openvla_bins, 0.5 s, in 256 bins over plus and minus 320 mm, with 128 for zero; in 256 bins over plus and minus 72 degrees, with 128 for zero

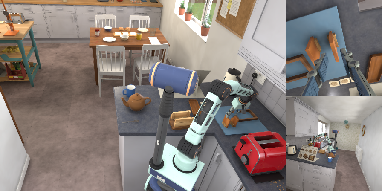R 648 144 1528, -12 60 79, -99 3 -17, 33. Base. Camera 2020, 7 -80 -59

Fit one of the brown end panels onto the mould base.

126 139 142 128 128 127 62 128 128 128
